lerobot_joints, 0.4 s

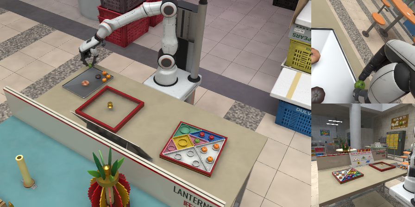R joints 60 -6 124 1 30 -20, 349 -425 68, 0 0 -100, 60 -80 0, 10, tips 21 43 176, 22 85 178, 9 64 89, -14 60 80, -31 60 72. Torso joints 342. Base. Camera 1650 963 1348, -63 -41 -66, -56 83 2
{"j1.pos": 59.7, "j2.pos": -5.8, "j3.pos": 124.0, "j4.pos": 1.1, "j5.pos": 29.5, "j6.pos": -20.3, "grip.pos": 7, "thumb_x.pos": 21.4, "thumb_y.pos": 43.2, "thumb_z.pos": 176.0, "index_x.pos": 22.2, "index_y.pos": 84.6, "index_z.pos": 177.9, "middle_x.pos": 9.4, "middle_y.pos": 63.7, "middle_z.pos": 89.1, "ring_x.pos": -14.3, "ring_y.pos": 60.1, "ring_z.pos": 80.0, "little_x.pos": -31.2, "little_y.pos": 59.6, "little_z.pos": 72.4, "t1.pos": 342.3, "forward.pos": 0.0, "left.pos": 0.0, "turn_left.pos": 0.0}

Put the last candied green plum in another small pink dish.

{"j1.pos": 53.1, "j2.pos": -11.7, "j3.pos": 129.0, "j4.pos": 1.3, "j5.pos": 30.5, "j6.pos": -21.4, "grip.pos": 0, "thumb_x.pos": 22.3, "thumb_y.pos": 52.0, "thumb_z.pos": 173.6, "index_x.pos": 23.2, "index_y.pos": 76.3, "index_z.pos": 175.0, "middle_x.pos": 9.2, "middle_y.pos": 63.4, "middle_z.pos": 89.1, "ring_x.pos": -14.8, "ring_y.pos": 60.0, "ring_z.pos": 80.3, "little_x.pos": -30.8, "little_y.pos": 59.7, "little_z.pos": 72.1, "t1.pos": 342.3, "forward.pos": 0.1, "left.pos": 0.0, "turn_left.pos": 0.0}
